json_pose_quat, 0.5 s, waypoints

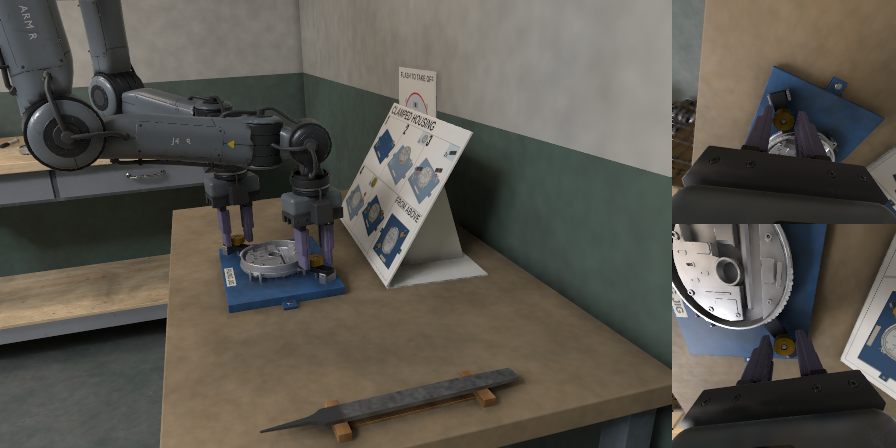R 400 -137 53, 0 -1 -100, 95 32 0, 34. L 264 9 55, -1 -1 -100, 95 31 -1, 33. Base. Camera 300 -1014 431, 15 93 -34, 98 -17 -5
{"right": {"position": [0.400, -0.137, 0.053], "rotation": [0.001, 0.583, 0.812, -0.003], "gripper": 0.034}, "left": {"position": [0.264, 0.009, 0.055], "rotation": [0.000, -0.585, -0.811, 0.005], "gripper": 0.033}, "base": [0.000, 0.000, 0.000]}

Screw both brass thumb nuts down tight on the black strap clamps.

{"right": {"position": [0.401, -0.137, 0.053], "rotation": [0.001, 0.074, 0.997, -0.001]}, "left": {"position": [0.265, 0.009, 0.055], "rotation": [0.000, -0.076, -0.997, 0.003]}}
